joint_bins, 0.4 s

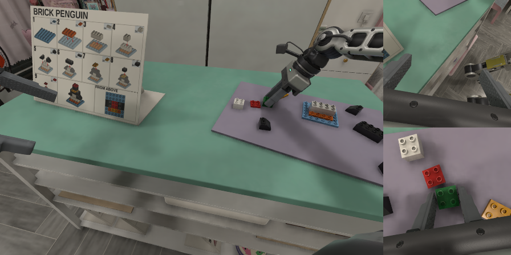R joints -48 106 32 78 -51 60 -61, 475 -471 30, 32 34 -88, 74 -67 0, 35. L joints 61 41 -32 104 -69 90 -41, 413 100 181, -8 -78 -62, -99 16 -7, 110. Torso joints 274. Base. Camera 117 -33 354, 68 -30 -67, -40 -92 0

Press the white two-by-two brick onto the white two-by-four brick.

136 124 127 129 124 134 130 1 128 128 128 128 128 128 128 255 128 128 128 128
